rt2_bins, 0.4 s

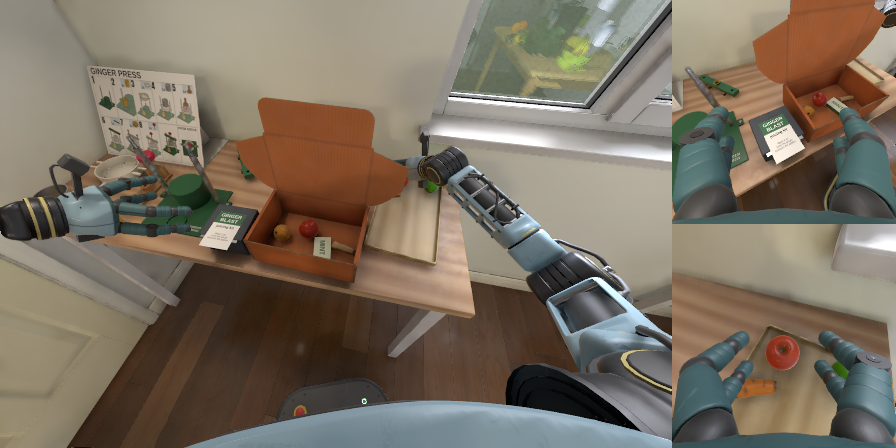R 684 -321 95, 77 -3 -63, -3 -100 0, 71, tips 19 -44 131, 19 44 131, -19 43 131, -19 -44 131. L 485 270 236, 58 -64 -50, -74 -67 0, 112, tips 19 66 131, 19 -66 131, -19 -66 131, -19 66 131. Base. Camera 129 -10 566, 61 -9 -78, -15 -99 0

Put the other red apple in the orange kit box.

0 129 128 127 129 128 128 92 128 128 128 128 128 128 128 128 128 128 128 128 128 128 128 128 128 128 0 128 128 128 128 128 128 128 128 128 128 128 128 128 128 128
